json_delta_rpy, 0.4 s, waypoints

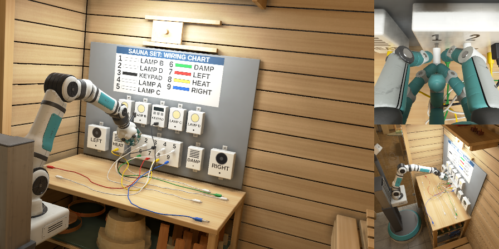R 767 -3 150, 67 0 -74, -60 -59 -54, 18, tips 0 -24 147, 24 -8 147, 4 5 145, 13 -17 93, -6 -3 145. Base. Camera -893 -927 609, 92 35 -17, 37 -92 11

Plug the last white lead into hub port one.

{"arm": {"position": {"x": 3.8, "y": 0.3, "z": 1.4}, "rotation": {"roll": 0.0, "pitch": -0.1, "yaw": 0.0}, "thumb": {"thumb_x": 0.0, "thumb_y": -1.0, "thumb_z": 0.8}, "index": {"index_x": 0.2, "index_y": 0.2, "index_z": 0.3}, "middle": {"middle_x": -6.9, "middle_y": -7.8, "middle_z": -6.7}, "ring": {"ring_x": 0.0, "ring_y": 0.0, "ring_z": 0.4}, "little": {"little_x": 9.5, "little_y": 4.5, "little_z": -6.8}}, "base": {"forward": 0.1, "left": 0.0, "turn_left": 0.0}}
